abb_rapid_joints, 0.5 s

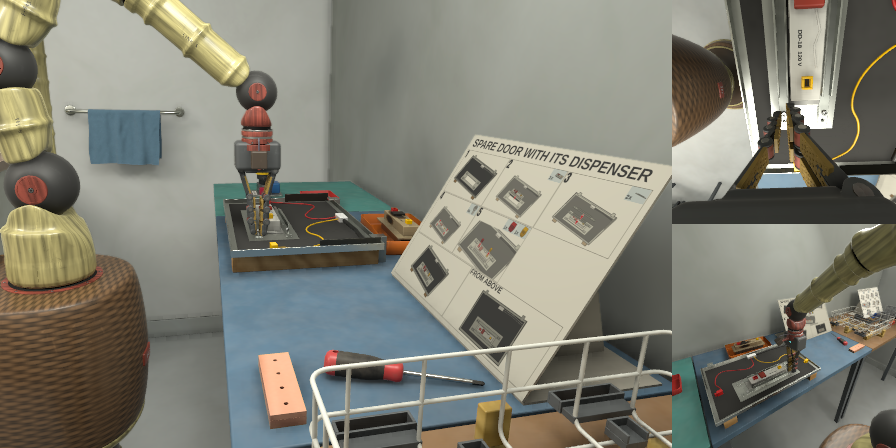R joints -2 -12 31 110 0 51 87, 445 13 26, 0 0 -100, 100 8 -1, 7. Torso joints 80. Camera 431 -1037 301, 17 95 -25, 99 -17 2
MoveAbsJ [-1.8,-11.8,31.1,110.2,-0.1,50.6,87.3], vmax, fine, tool0;
g_MoveTo 6.9;
Set_torso [80.3];

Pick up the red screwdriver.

MoveAbsJ [-1.8,-11.8,31.1,110.2,-0.2,50.5,87.5], vmax, fine, tool0;
g_MoveTo 49.6;
